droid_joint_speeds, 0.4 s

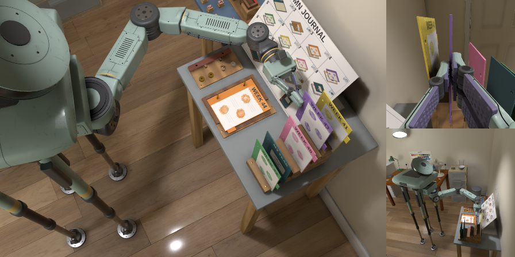R joints -62 85 86 94 9 44 87, 813 -92 1030, 25 -97 0, -97 -25 -5, 2. Torso joints 618. Base. Camera 425 -567 2198, 5 37 -93, 98 -22 -3

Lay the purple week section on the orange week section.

[-0.38, 0.00, -0.02, -0.08, -0.03, 0.45, -0.01, 1.00, 0.002, 0.000, 0.000, 0.000]
